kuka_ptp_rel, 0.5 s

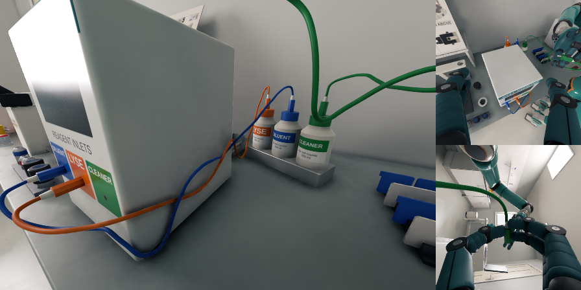R joints 101 63 -65 133 33 13 56, 297 101 385, -25 96 14, -7 -16 99, 4, tips 0 -12 130, 12 7 130, -12 10 132. L joints 15 94 57 119 -51 75 -97, 382 260 413, 46 -67 -58, -82 -57 0, 126, tips 0 75 145, 12 -74 147, -12 -74 147. Torso joints 408. Base. Camera 192 5 197, 94 5 -33, 5 -100 0

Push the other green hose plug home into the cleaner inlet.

R: PTP_REL {A1 -3.03, A2 -22.87, A3 3.90, A4 1.10, A5 -0.12, A6 -41.16, A7 4.46}
R: GRIP(0.0)
L: PTP_REL {A1 -0.06, A2 -0.11, A3 -0.06, A4 0.08, A5 -0.05, A6 -0.02, A7 -0.03}
